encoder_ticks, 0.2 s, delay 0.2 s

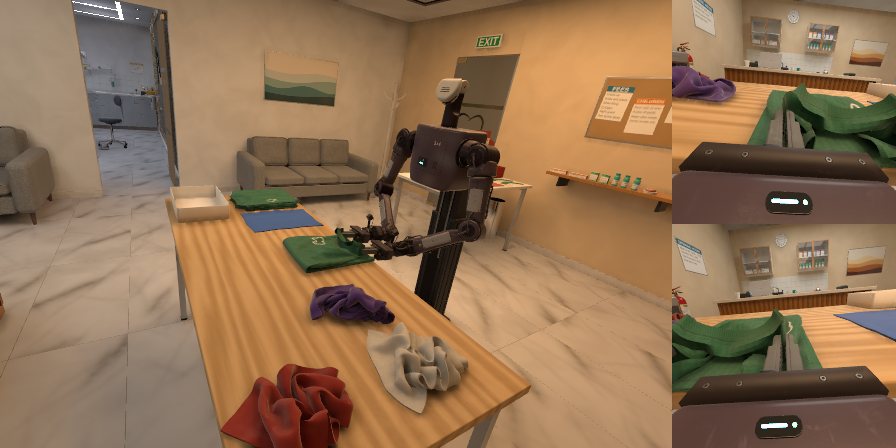R joints 8 18 -74 73 74 3 34, 494 -91 838, 99 0 11, 0 -100 0, 5. L joints 7 17 -73 73 73 4 34, 495 84 838, 99 0 10, 0 -100 0, 3. Torso joints 764. Base. Camera 1259 1059 1423, -50 -79 -36, -86 49 11
2135,2258,1206,2884,2887,2087,2437,5,2132,2245,1213,2879,2881,2091,2429,3,764,0,0,2048

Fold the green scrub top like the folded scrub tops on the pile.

2114,2248,1242,2859,2879,2140,2454,0,2113,2221,1250,2839,2879,2148,2442,1,765,0,0,2048
